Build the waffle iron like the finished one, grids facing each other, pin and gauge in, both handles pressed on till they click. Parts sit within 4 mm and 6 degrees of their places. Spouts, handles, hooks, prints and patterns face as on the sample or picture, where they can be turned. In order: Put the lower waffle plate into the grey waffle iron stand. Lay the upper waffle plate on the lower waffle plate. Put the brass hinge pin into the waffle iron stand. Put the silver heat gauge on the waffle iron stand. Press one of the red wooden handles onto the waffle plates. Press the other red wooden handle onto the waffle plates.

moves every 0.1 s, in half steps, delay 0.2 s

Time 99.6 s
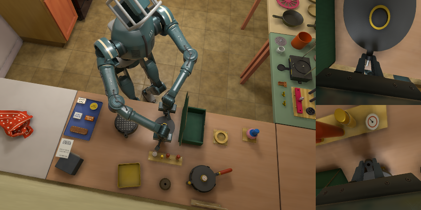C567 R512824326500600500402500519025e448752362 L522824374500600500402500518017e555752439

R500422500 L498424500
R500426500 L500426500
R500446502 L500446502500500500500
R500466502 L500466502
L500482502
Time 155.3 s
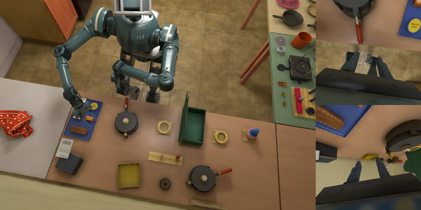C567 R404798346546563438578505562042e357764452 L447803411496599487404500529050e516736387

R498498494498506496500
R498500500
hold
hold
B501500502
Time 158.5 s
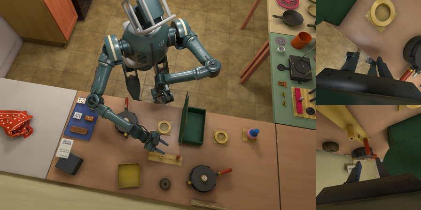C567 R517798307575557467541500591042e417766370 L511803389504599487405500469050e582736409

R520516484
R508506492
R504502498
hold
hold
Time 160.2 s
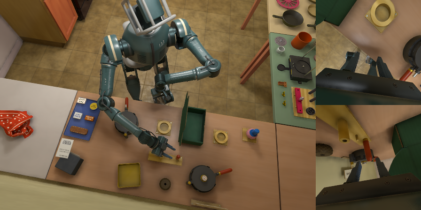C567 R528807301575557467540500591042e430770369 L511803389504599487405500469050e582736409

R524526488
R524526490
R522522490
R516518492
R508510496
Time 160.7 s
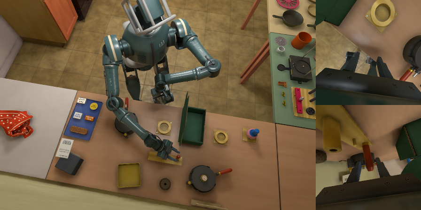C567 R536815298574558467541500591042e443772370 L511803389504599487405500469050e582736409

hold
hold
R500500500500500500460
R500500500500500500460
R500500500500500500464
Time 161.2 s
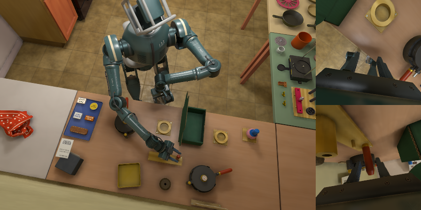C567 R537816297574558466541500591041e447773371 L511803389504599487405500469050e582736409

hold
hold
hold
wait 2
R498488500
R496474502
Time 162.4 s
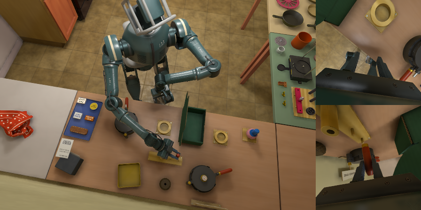C567 R535805298574558466541500591021e442769369 L511803389504599487405500469050e582736409

R500464502
R498484500
hold
hold
hold
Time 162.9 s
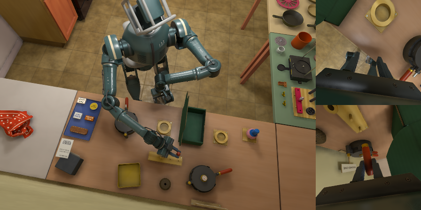C567 R535795298574558466541500591021e438763367 L511803389504599487405500469050e582736409

hold
hold
R502500500
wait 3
B499499497
B497498488
B494496475
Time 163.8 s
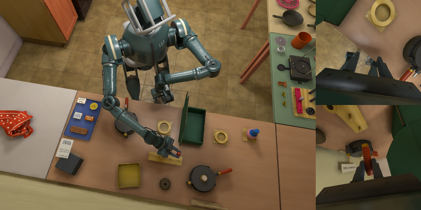C567 R535795298574558466541500591021e439763367 L511803389504599487405500469050e582736409

B491495462
B488493450
B485492440
B483490433
B482490428
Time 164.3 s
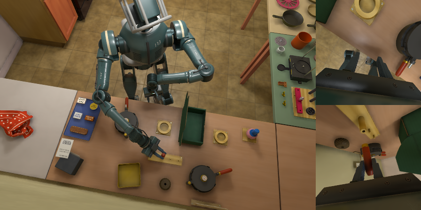C567 R508795297569558457553500585021e425763375 L497803390503599486402500481050e571736402

B482490424
B481490423
B481490425
B483490429
B485491436
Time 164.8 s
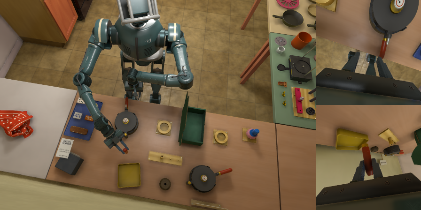C567 R452795306555558440574500567021e394763403 L466803398499599486400500509050e542736390

B487492444
B489493455
B492495467
B495497479
hold
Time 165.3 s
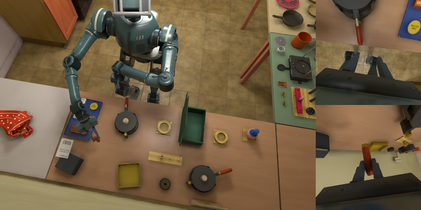C567 R412795323541558429586500551021e374763433 L445803411496599487404500530050e516736386

hold
R502500500 L500500498 B500500500
R502502508502494504500 L502500488500498500500
R504502520502488508500 L503500472500496500500
R511504534504478514500 L509502442500492500500
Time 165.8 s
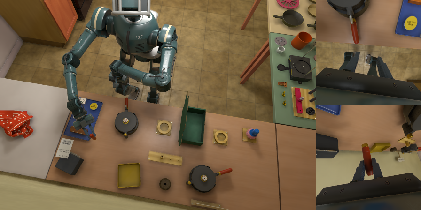C567 R408795325539558429587500549021e372763438 L443803412496599487405500532050e512736386

R517508550508466520500 L514502418500490500500
R521510566513456526500 L516502398500486500500
R524512576513450530500 L516502388500484500500
R524512580515448532500 L518504384500484500500
R522514582515446534500 L520506384500486500500
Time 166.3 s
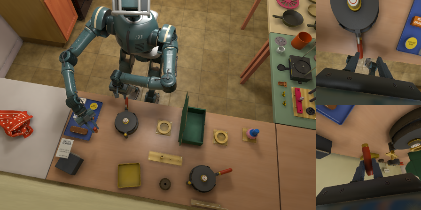C567 R412797338546570446569510572021e368761440 L446803392497599487403500523050e519737385

R522512582515446534500 L518510382498484500500
R520514580515448532500 L518512382498484500500
R520512578515448532500 L518514384498484500500
R520514576515446534500 L516516386498486502500
R517512572515446534500 L514516396498486502500
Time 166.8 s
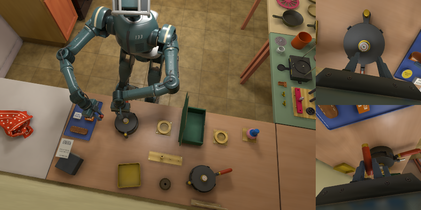C567 R417800359541588478524513596021e366756441 L451806361499599487400501509050e524740385

R515512570513448532500 L512514410500488500500
R515512566505448530500 L509510434498492500500
R515514560497448528500 L503506460498496500500
R517512554485448526500 L500502482498498500500
R519512548476448522500
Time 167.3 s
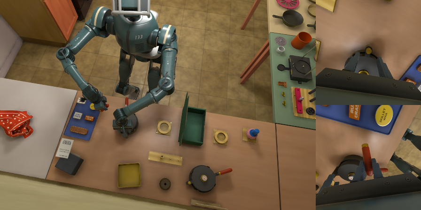C567 R422803378518598500473504596021e369751438 L455810337500599487400500498050e517745385

R519512544474448521500
R519512542472448521500
R521512540472448519500 L500500500
R521514538472448519500
R521514536472448521500
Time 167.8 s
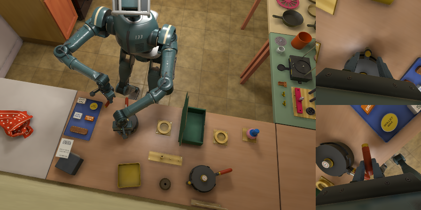C567 R427806390500598482429513570021e365749440 L455810336500599486400500497050e516745385

R523514536472448521500
R523512536472448519500
R523512536474450519500
R521510532476456518500
R521508526480462514500e504494496
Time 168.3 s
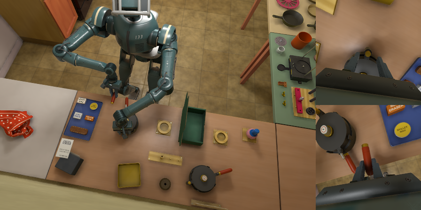C567 R433810399498590456403509524021e363748442 L455810336500599486400500497050e516745385

R514506518486472510500
R508504512490482506500
R504502506
hold
hold
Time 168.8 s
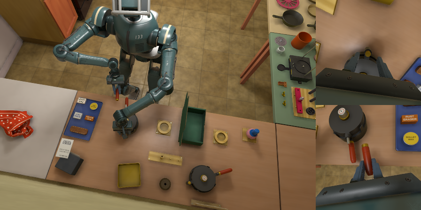C567 R437811405502582443400500497021e364748442 L455810336500599486400500497050e516745385

R510502498 L502512498
R524506496 L502526494
R544510493 L502540492
R556512491498500502500 L502548494
R552512489 L502548498
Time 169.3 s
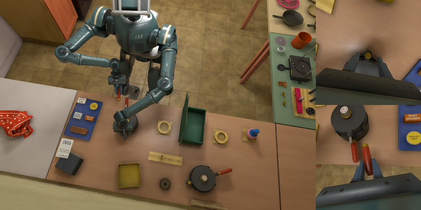C567 R441812404502583444400500497021e366749440 L455814335500599486400500497050e516747385

R540510487 L502542500
R524510488 L500534502
R512512490 L500528504
R504508494 L500516502500498500500
hold
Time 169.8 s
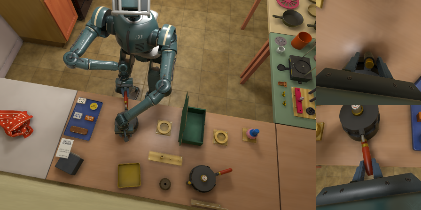C567 R451815401501582443400499497021e378753432 L455825335500599486400500498050e514753386

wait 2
R500500498
R500500496500500498500
R500500492
R500500490
R500500488
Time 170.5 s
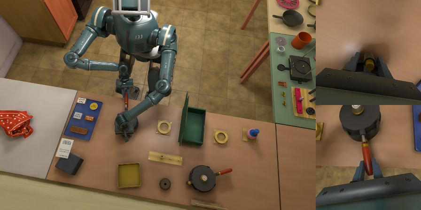C567 R452816400502582443400500497021e378753432 L455826335501599486400500497050e513754386

R500498488
R500498488
R500500488
R500502490
hold
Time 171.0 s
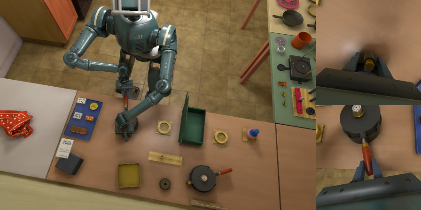C567 R451816397502582443400500497021e378753432 L455826335501599486400500497050e513754386

R500500500
hold
hold
R502500490
R502500480
R502500476 L498500502
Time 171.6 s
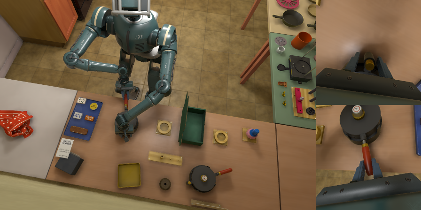C567 R451816396502582443400500497021e378753432 L455826335501599486400500497050e513754386

R500500476 L498500506
R500500476 L500500508
R497500474 L500502508
R500500476498502500500 L498502510
hold
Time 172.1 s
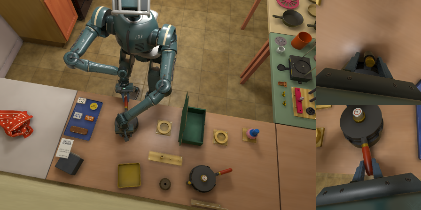C567 R452816392502583444400500496021e379752432 L455826335500599485400500497050e514753386

hold
hold
R498500486 L498502506
R498500492 L498502500
R498500498
R498500502 L498500498
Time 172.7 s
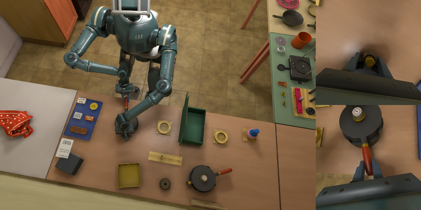C567 R452816392502583445400500497021e379752431 L456826335500599485400500497050e514753386

R498500504 L500486496
L500468494
L500446498
L500434502
L500440504
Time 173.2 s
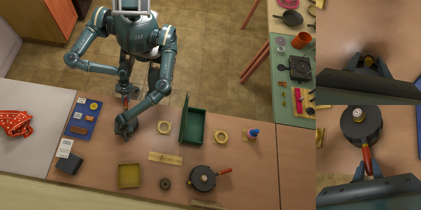C567 R452816392502582443400500497021e379752432 L455822334501599486400500497050e514752386

L500456504
L500478502
hold
L500500500
hold
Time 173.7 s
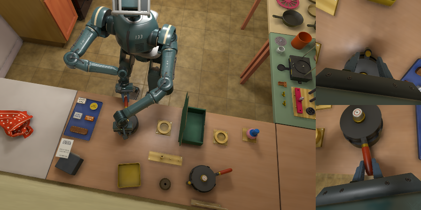C567 R452816392502582443400500497021e379752432 L455810335501599486400500497050e516745385

hold
R498498502
hold
R500496504
R502496506
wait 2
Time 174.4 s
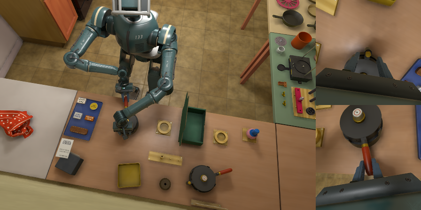C567 R452816392502582443400500497021e379752432 L455810335501599486400500497050e516745385

hold
R500500500500500500500
hold
hold
hold
R500500500500500500521
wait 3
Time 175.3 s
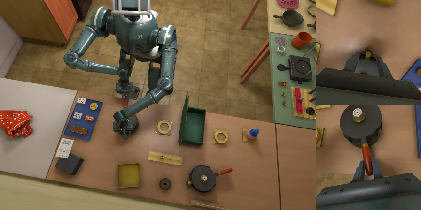C567 R452816392502582443400500498023e379752432 L455810335501599486400500497050e516745385

hold
hold
R500494502 L502496502
R500480506 L504484504
R492462510 L512464506
R474442517 L520438512
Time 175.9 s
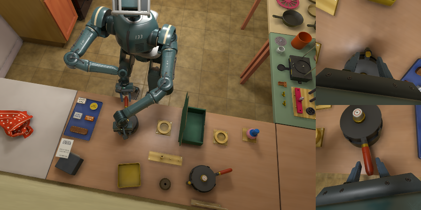C567 R452816393502582443400500497042e379752432 L455810335501599486400500497050e516745385

R452432519 L526420517
R430438517 L530412519
R422454514 L528422517
R440470509 L518446512
R466484507 L510470506
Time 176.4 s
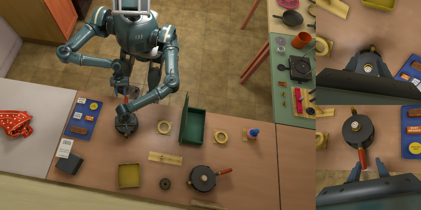C567 R443801397502582443400501498042e369743438 L461793338500599486400500497050e525737385

R486494502 L504488502
hold
hold
hold
hold
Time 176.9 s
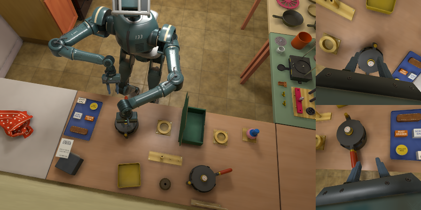C567 R434797398502582443400501497042e360740445 L464785340501599486400500497050e528733386

hold
L500502498
hold
hold
hold
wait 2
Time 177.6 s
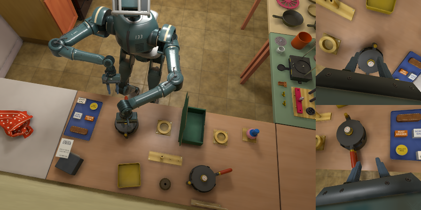C567 R434797398502582443400500498042e361740445 L464786340501599486400500497050e528733386

hold
hold
hold
hold
hold
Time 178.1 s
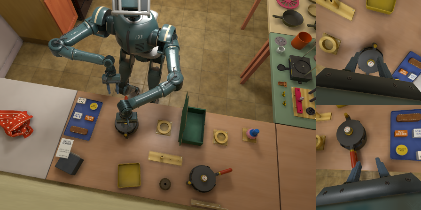C567 R434797398502582443400500498042e361740445 L464786340501599486400500497050e528733386

done
